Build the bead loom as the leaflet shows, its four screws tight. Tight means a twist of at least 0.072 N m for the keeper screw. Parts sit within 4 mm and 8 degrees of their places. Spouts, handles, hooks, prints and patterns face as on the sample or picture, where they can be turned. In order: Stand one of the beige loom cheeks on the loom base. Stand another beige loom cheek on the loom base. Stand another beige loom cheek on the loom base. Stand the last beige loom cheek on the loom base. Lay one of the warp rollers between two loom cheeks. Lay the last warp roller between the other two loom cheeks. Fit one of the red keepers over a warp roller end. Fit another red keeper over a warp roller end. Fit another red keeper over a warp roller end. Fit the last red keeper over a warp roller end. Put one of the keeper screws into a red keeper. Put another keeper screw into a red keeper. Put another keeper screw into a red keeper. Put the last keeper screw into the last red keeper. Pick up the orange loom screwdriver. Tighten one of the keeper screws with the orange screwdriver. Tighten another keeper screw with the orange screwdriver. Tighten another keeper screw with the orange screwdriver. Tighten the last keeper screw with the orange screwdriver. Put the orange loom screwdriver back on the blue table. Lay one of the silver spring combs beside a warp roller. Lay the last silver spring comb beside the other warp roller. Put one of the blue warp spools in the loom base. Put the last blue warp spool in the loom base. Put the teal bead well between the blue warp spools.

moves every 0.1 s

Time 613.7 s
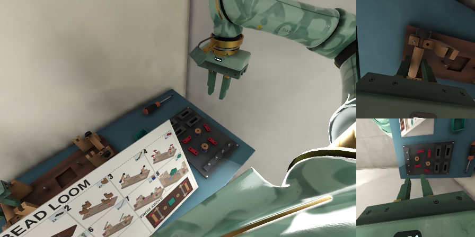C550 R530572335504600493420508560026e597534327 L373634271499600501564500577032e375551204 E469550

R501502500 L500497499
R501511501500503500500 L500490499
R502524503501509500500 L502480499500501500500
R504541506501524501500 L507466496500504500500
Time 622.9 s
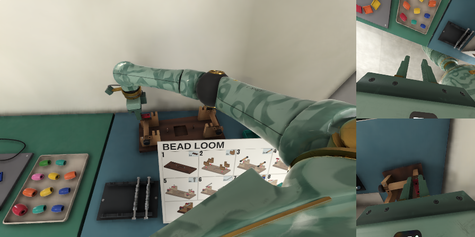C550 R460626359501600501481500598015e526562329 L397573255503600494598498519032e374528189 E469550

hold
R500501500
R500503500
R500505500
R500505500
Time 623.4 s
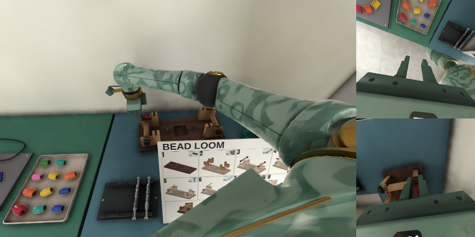C550 R460627359501600500481500598015e525562328 L397573255503600494598498519032e374528189 E469550

R500505499
R500505499
R500505500
R500505500
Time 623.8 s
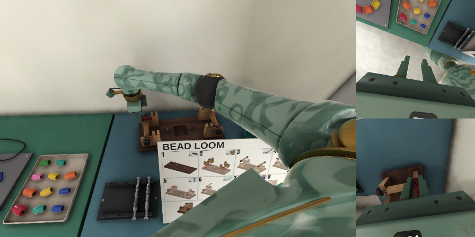C550 R460629359501600500481500598015e524563328 L397573255503600494598498519032e374528189 E469550

R500504500
hold
hold
hold
R500500500
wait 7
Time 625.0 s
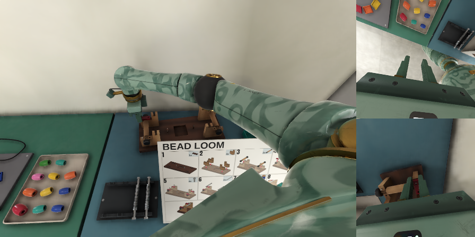C550 R460630359501600500481500598015e524563328 L397573255503600494598498519032e374528189 E469550

R500500500500500500510
R500500500500500500509
hold
hold
R501497499
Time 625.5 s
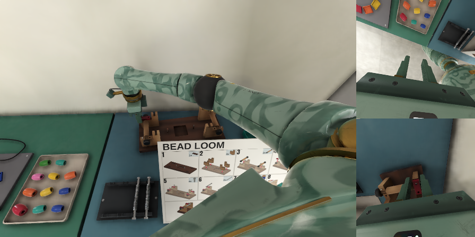C550 R460630359501600500481500598024e524563327 L397573255503600494598498519032e374528189 E469550

R502488499
R505478500
R521472501500503500500
R540472500500507500500
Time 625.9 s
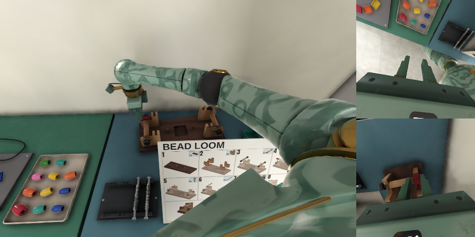C550 R463622359501600501482499598024e530561331 L397573255503600494598498519032e374528189 E469550

R558478499499512500500
R567485498499517500500
R572492497499520500500
R573496496499522499500
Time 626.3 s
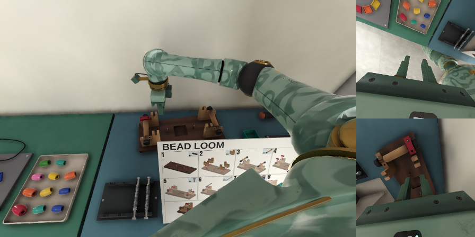C550 R489616359500600501504499600024e558559336 L397573255503600494598498519032e374528189 E469550

R573498495499524499500
R572500494499526500500
R572501493499527500500
R572503492499527499500
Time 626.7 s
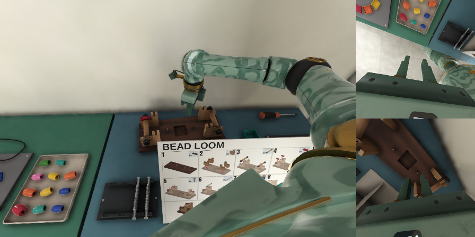C550 R518616357500600500539500592024e586554331 L397573255503600494598498519032e374528189 E469550

R572504491499528499500
R572504489499529500500
R572505488499529500500
R571505486499528500500
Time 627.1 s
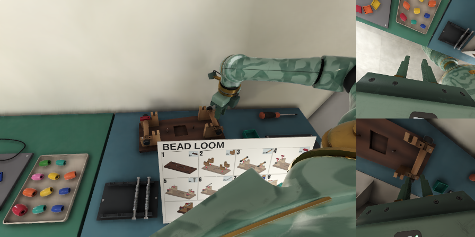C550 R548618353500600500573500569024e609544317 L397573255503600494598498519032e374528189 E469550

R570506485499527499500
R569506484500526499500
R569507483500526500500
R569507481500525500500
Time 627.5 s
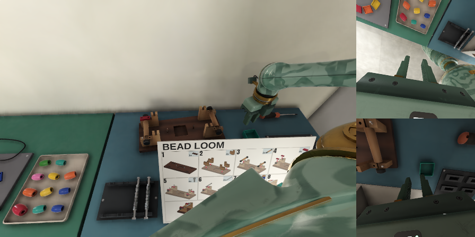C550 R577620346500600499593500536024e622530302 L397573255503600494598498519032e374528189 E469550

R568508481500523500500e513474469
R567509480500522500500e511481470
R567510479500520500500
R566511478499517499500
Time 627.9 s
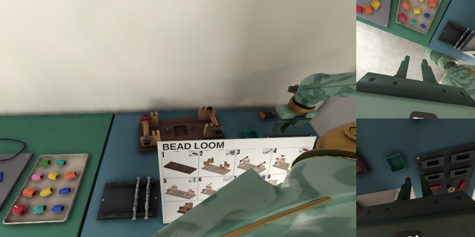C550 R605625338499600499600501504024e627521289 L397573255503600494598498519032e374528189 E469550

R558511480499511499500
R548511483500505500500
R534511487
R521509492
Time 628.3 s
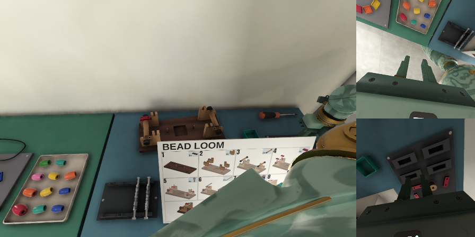C550 R624629332499600499600501494024e628519285 L397573255503600494598498519032e374528189 E469550

R509505497500500499500
R503502499
hold
hold
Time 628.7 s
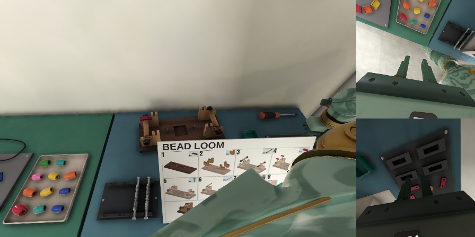C550 R628631330500600499600500494024e628519285 L397573255503600494598498519032e374528189 E469550

B500500499
B500500489
B500499472
B500499454
